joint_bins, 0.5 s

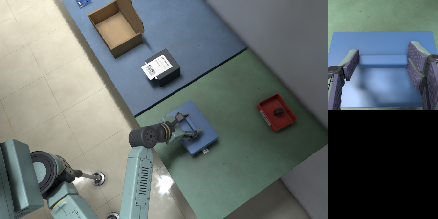R joints 76 101 -79 134 -115 64 63, 738 -25 97, 73 7 -68, 10 -99 0, 70. Torso joints 538. Base. Camera 583 -269 992, 9 36 -93, 90 -43 -8

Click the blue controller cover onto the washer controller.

128 128 128 128 128 128 128 192 128 128 128 128
